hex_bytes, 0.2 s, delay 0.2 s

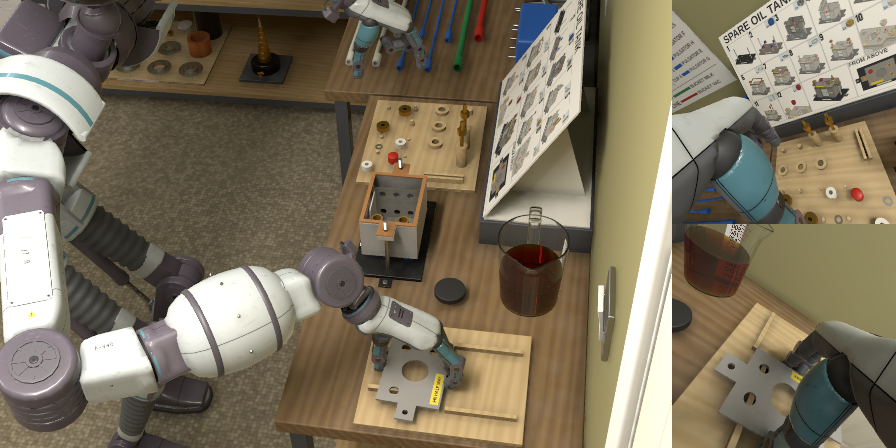R 30 1359 1050, 2 100 -1, 97 -2 -24, 99, tips 22 0 154, 30 120 156, 5 119 154. L 18 1183 1656, 0 100 0, -99 0 -15, 72, tips 21 5 153, 22 -121 154, 9 -54 93. Base. Camera 2238, -5 70 72, 100 7 0

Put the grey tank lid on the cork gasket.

7FF80679E8008008004A2800800800800800800800800800800800800800800800657800800800800800800800800800800800800
